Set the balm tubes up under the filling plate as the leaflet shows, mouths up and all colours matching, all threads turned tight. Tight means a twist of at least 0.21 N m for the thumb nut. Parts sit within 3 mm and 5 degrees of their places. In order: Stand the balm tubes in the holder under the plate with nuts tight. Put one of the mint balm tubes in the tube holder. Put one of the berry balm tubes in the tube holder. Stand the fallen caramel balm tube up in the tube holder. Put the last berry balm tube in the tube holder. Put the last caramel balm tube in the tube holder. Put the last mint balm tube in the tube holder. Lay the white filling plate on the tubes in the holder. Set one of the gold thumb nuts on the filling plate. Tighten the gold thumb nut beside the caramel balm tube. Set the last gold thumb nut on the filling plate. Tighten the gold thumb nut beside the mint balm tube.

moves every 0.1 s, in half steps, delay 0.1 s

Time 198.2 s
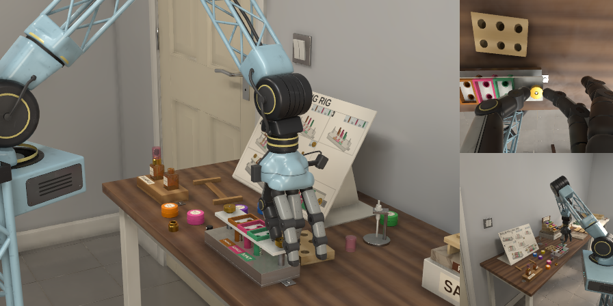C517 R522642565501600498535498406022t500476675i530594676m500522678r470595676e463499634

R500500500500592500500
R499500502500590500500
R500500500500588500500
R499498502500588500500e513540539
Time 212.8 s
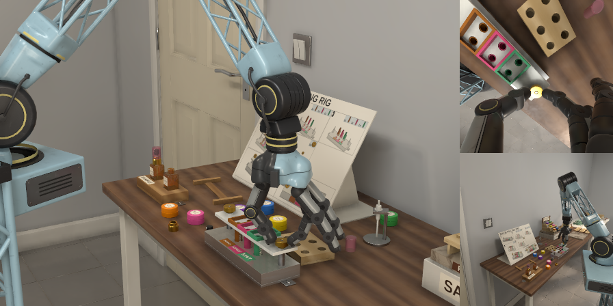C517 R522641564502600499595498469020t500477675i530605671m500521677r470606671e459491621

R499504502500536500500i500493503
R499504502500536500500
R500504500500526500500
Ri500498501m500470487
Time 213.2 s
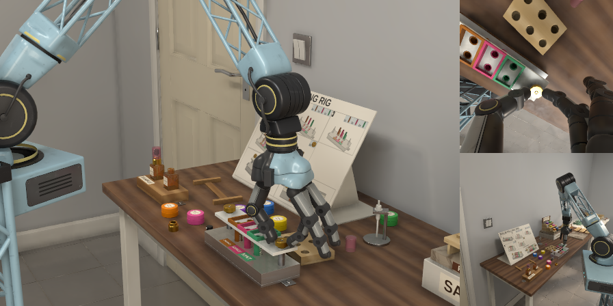C517 R522641564502600499586498448020t500477675i530596675m500521677r470600675e460493624

hold
hold
R499502502t500511497m500483494e503504505
R499500502t500501500i500501499m500498500e502502507
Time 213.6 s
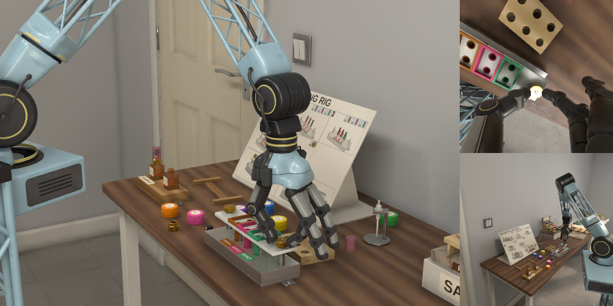C517 R522641564502600499584498447020t500477675i530595676m500521677r470599675e460493625

R499498502t500499500m500501500e501502504
R499498502500498500500
R500500500500476500500t500499499m500500499
R500502500500456500500t500502500i500529482m500495499r500525482
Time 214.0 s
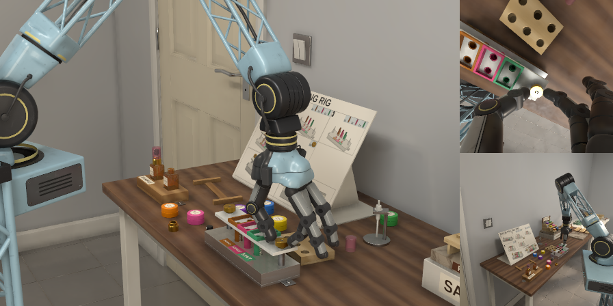C517 R522641565502600498586498449025t500476675i530596675m500524678r470599675e460493625

R501502498500468500500t500510497i500523486m500483494r500520487
R500500500500488500500t500518494i500509495m500473489r500507495
Rt500519492i500496503m500471487r500493505
R498502499t500519492i500496503
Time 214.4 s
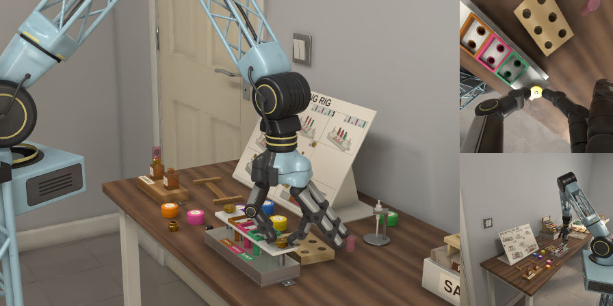C517 R522641564502600499594498467017t500479675i530612667m500519676r470613666e459491621

Rt500515495i500498501m500479492r500492505
R498508501501504502500t500506498m500483493r500493504
R498510501500516500500t500506498m500482492r500494503
R498512501500530500500t500507498m500480492r500494503
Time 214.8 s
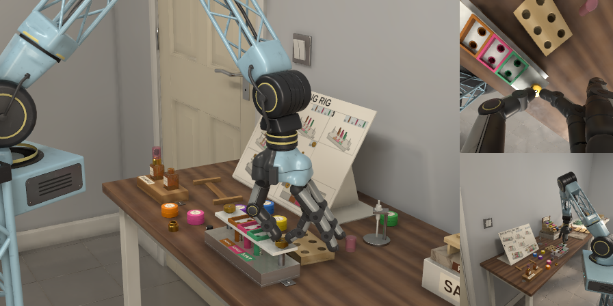C517 R522640564502600499593498462006t500486672i530605672m500516675r470605671e459491622

R498512501500538500500m500479491r500494503
R499512502502536501500t500509497i500505497
R499512504502524501500t500510496m500478490r500496502
Ri500504498m500476489r500497502
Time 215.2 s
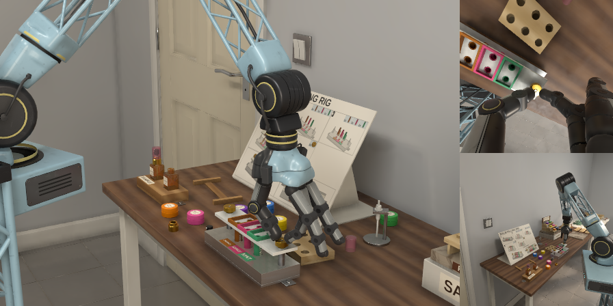C517 R522640564502600499583498444007t500485672i530606671m500515675r470599674e460492624

hold
Rt500511496r500497501
Ri500499501m500477489
R499506504t500504498i500503498m500485494r500506497e503506511
R499500504t500492502i500510493m500501500r500517491e500504513
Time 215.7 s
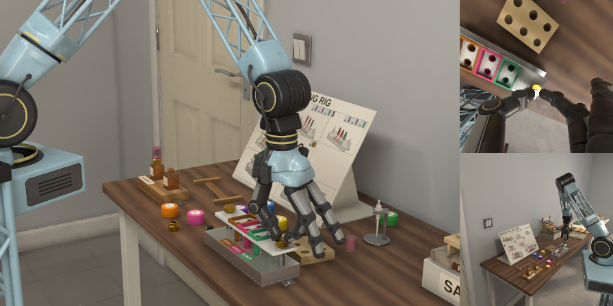C517 R522640564502600499582498443007t500485672i530609670m500515675r470595676e460493625

Rt500484503i500508494m500513502r500522487e500500506
R499500504500496500500t500482504i500514488m500515503r500519487
R499506502500464500500t500485503m500514503r500514489
R500510500500436500500t500500501i500508493m500500501
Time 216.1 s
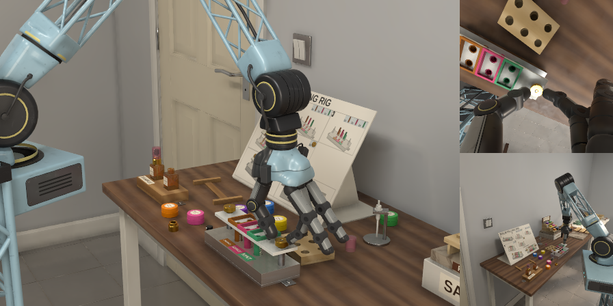C517 R522640565502600499582498443028t500474675i530617664m500525677r470617664e460493626

R499508498500452500500t500508500m500492500
R498502499500482500500t500512500m500488500
Rt500502499i500503497m500496499
R500500500t500506497i500499500m500488495r500497503
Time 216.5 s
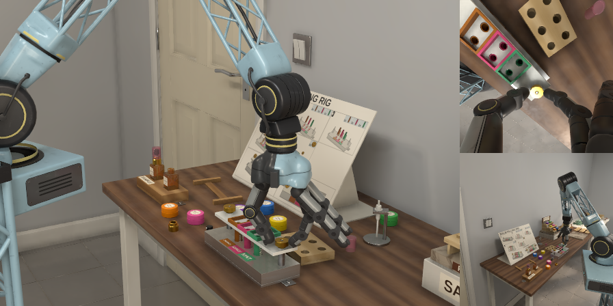C517 R522641565502600500596498472024t500476676i530623659m500523679r470624657e459491620

Rt500514494i500496503m500476489r500493506
Rt500519492i500494505m500469486r500493506
Ri500495504m500471487r500492506
R500500500500502500500t500519493i500496503m500470487r500492506
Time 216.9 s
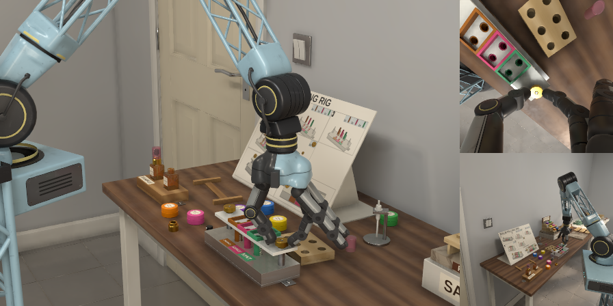C517 R522642564502600500596498472020t500477675i530615665m500521677r470619662e460491620

R500502500500516500500i500496503r500492506
R500502500500530500500t500518493i500496503r500492505
R500502500500536500500r500493505
R500502500500534500500r500494504
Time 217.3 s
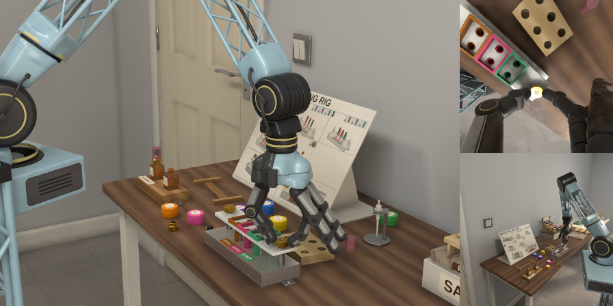C517 R522641564502600499591498458020t500478675i530610669m500521677r470608670e460492623

R500502500500522500500
Ri500499501r500500499
Rr500501499
Rr500499500
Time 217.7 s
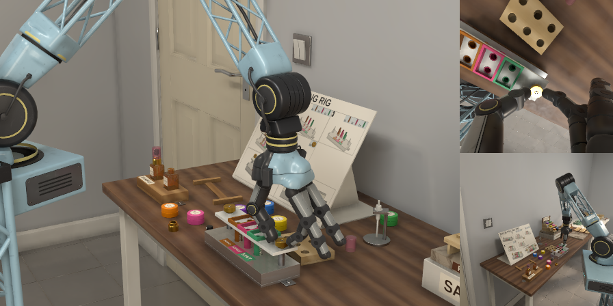C517 R522641564502600499585498447020t500478675i530608670m500521677r470604672e460493624

Rt500514495m500477491r500497502
Rt500505499m500492498r500499501
R499502502t500499500m500500501r500501500
Rm500501500r500501499
R500502500500502500500t500499499
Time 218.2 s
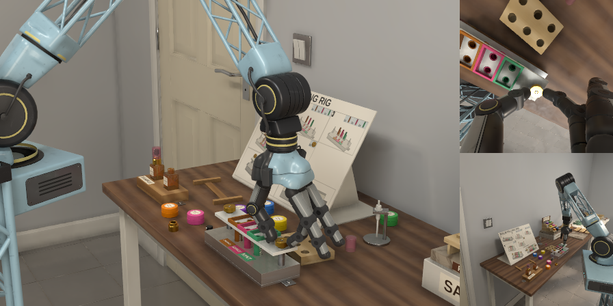C517 R522641564502600499585498447023t500477675i530606671m500522678r470604673e460493624

Rm500500499
Rt500497500m500502499
Rt500493501i500507495m500506500r500507496
Rt500491501i500511492m500508500r500514491
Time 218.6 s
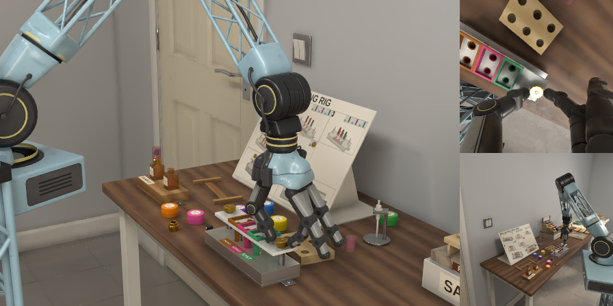C517 R522641564502600499584498446026t500475675i530606671m500524677r470604672e461493624

Rt500494501i500509494m500505501r500514490
R500498500t500498500i500513490m500501500r500510492
R500480500t500496500m500503500r500505496
R500458500t500493500i500507494m500506500
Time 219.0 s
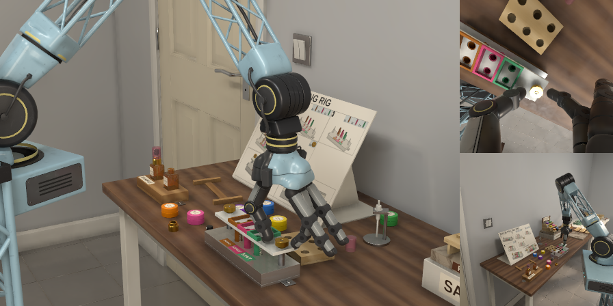C517 R522641564501600499584498446039t500468676i530616664m500531678r470617664e461493624

R498432501t500490500i500504496m500510500r500505496e461474513
R499414502r500505496
R499410502i500502498r500504496
R500420500
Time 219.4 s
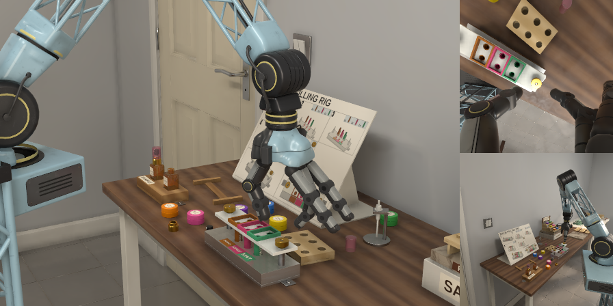C517 R522628565502600499584498446056t500460676i530623658m500539678r470622660e452487626

R500442500
R500464500
R500484500
hold
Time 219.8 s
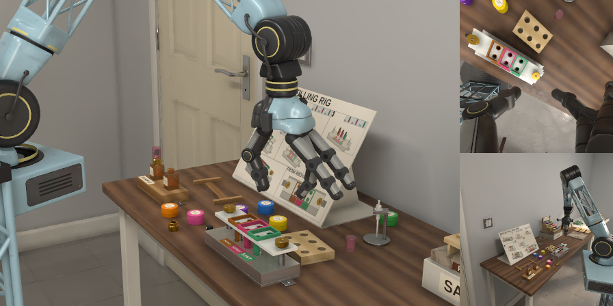C517 R522615565502600499584498446059t500458675i530625657m500541678r470625657e445482625

hold
hold
hold
hold
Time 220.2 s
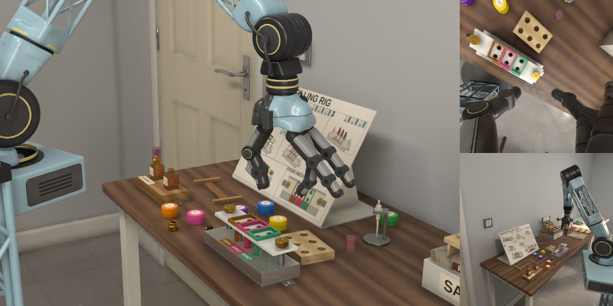C517 R522614564502600499584498446059t500458675i530625657m500541678r470625657e445482625

hold
hold
hold
hold
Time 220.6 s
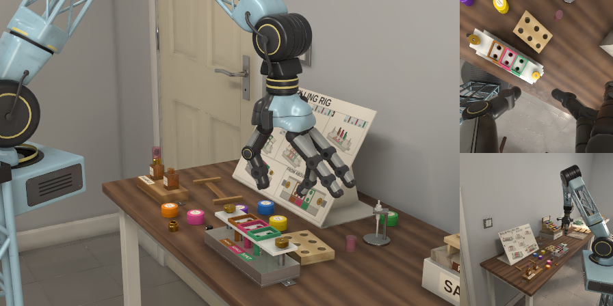C517 R522614564502600499584498446059t500458675i530625657m500541678r470625657e445482625

hold
hold
hold
hold
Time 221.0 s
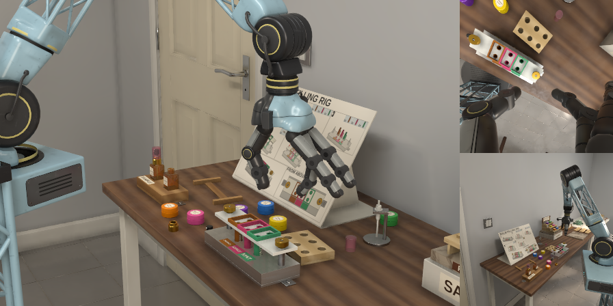C517 R522614564502600499584498446059t500458675i530625657m500541678r470625657e445482625

done
